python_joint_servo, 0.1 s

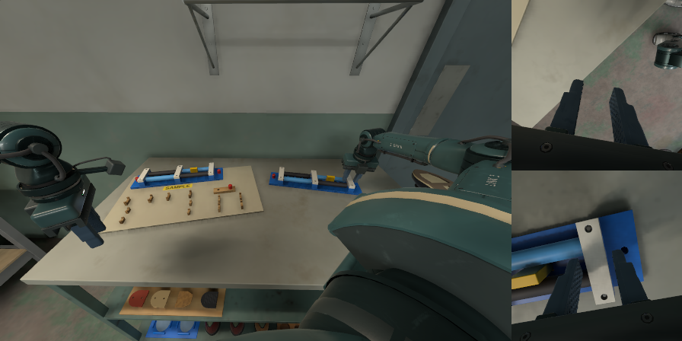R joints 79 101 -94 71 -87 65 22, 279 -736 849, 13 -16 -98, -77 -63 0, 34. L joints 120 15 -120 86 -59 73 139, 486 58 971, 0 1 -100, -99 16 0, 30. Torso joints 340. Base. Head -40 34. Camera 97 -57 1287, 63 -53 -56, -65 -76 0
right.servo_j([1.372, 1.761, -1.644, 1.242, -1.524, 1.139, 0.377])
right.gripper.move(0.034)
left.servo_j([2.086, 0.267, -2.097, 1.504, -1.031, 1.280, 2.432])
left.gripper.move(0.030)
torso.move(0.340)
base.move(0.000, 0.000, 0.000)
head.move(-0.701, 0.600)

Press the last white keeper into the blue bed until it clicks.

right.servo_j([1.371, 1.758, -1.646, 1.238, -1.521, 1.135, 0.375])
head.move(-0.700, 0.600)
